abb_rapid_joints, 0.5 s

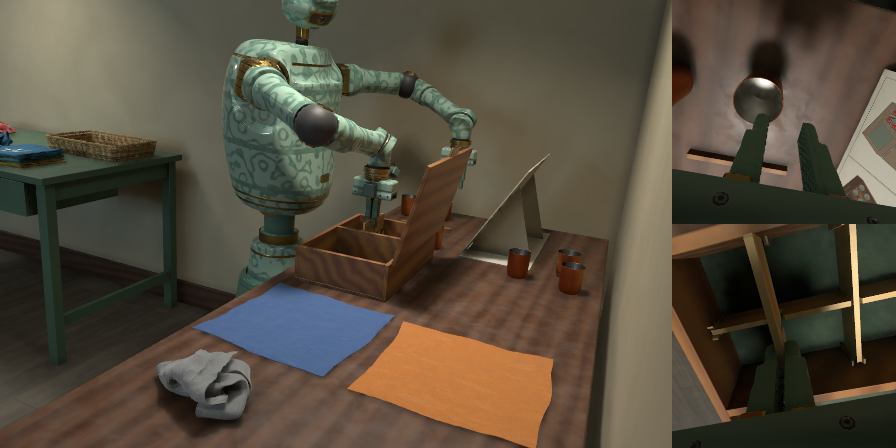R joints 80 38 -101 119 99 -97 26, 356 -141 97, -1 -3 -100, 100 -3 -1, 4. L joints 97 62 -112 95 -115 82 98, 464 376 130, 0 -1 -100, 100 -4 0, 27. Torso joints 384. Base. Camera 846 -1551 516, -37 89 -28, 91 40 7
T_ROB_R: MoveAbsJ [80.2,37.9,-101.1,119.4,99.3,-96.5,25.9], vmax, fine, tool0;
T_ROB_R: g_MoveTo 3.7;
T_ROB_L: MoveAbsJ [96.5,61.7,-111.6,95.4,-114.5,82.3,97.7], vmax, fine, tool0;
T_ROB_L: g_MoveTo 26.9;
Set_torso [384.1];
Set_base [0.0,0.0,0.0];

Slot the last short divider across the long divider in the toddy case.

T_ROB_R: MoveAbsJ [78.4,37.7,-101.4,118.0,97.0,-95.4,24.8], vmax, fine, tool0;
T_ROB_R: g_MoveTo 0.0;
